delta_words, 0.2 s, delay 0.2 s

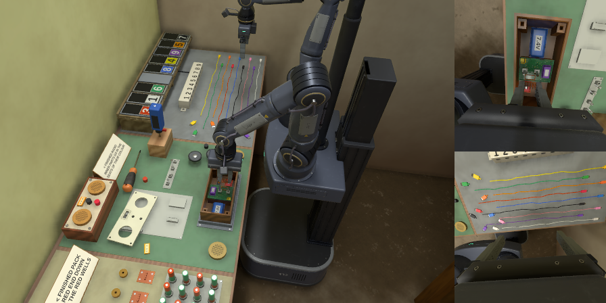R 87 798 1381, 0 100 0, 17 0 99, 110. L 8 970 793, 0 100 0, -99 0 15, 23. Base. Camera 1890, 1 72 69, 100 -2 0

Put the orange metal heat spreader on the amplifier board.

R right 0 L right 1 down 3 tipaway 0 close 23 B500500500
